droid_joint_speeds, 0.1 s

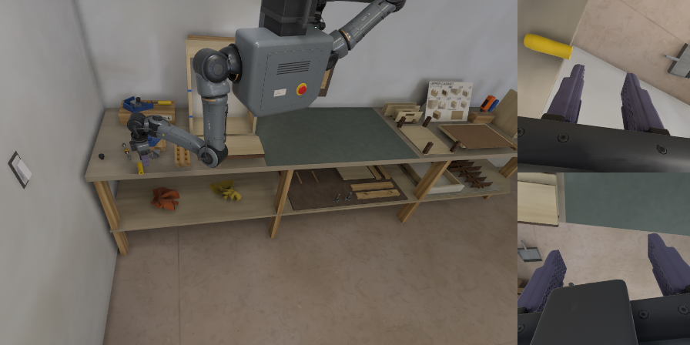R joints 17 132 13 140 -73 48 146, 271 -351 582, 0 0 -100, 0 -100 0, 94. L joints -13 -2 35 111 33 -101 24, 255 487 132, 0 0 -100, -100 -2 0, 43. Torso joints 684. Base. Camera -839 616 1043, 60 -44 -67, -49 -86 12

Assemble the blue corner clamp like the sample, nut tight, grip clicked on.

[0.03, 0.00, -0.02, 0.01, -0.02, 0.01, -0.02, 0.00, -0.03, -0.02, 0.00, 0.02, 0.00, 0.01, -0.01, 0.55, 0.000, 0.112, -0.022, -0.53]
